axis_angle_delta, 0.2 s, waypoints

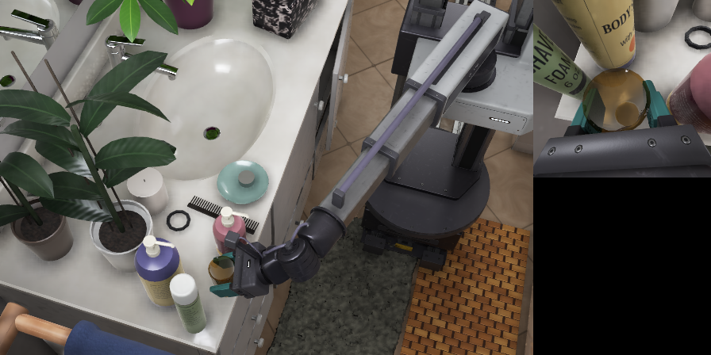R 778 -381 55, 22 -82 -52, -97 -26 0, 53. Base. Camera 1242 -103 1257, -51 -19 -84, -31 95 -2

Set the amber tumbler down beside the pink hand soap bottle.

position: 0.1 -0.1 -0.1; rotation: 0.74 -0.66 -0.09 0.1; gripper: 6.6
base: 0.0 0.0 0.0
